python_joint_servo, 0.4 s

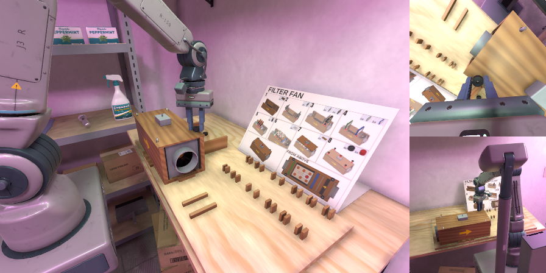R joints 11 16 23 112 -7 54 154, 489 63 177, 0 0 -100, -66 75 0, 27. Torso joints 592. Base. Camera 210 -458 416, 46 78 -42, 85 -53 -4
arm.servo_j([0.195, 0.273, 0.396, 1.961, -0.129, 0.936, 2.680])
arm.gripper.move(0.027)
torso.move(0.592)
base.move(0.000, 0.000, 0.000)

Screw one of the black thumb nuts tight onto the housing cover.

arm.servo_j([0.200, 0.277, 0.405, 1.963, -0.138, 0.934, 2.631])
arm.gripper.move(0.040)
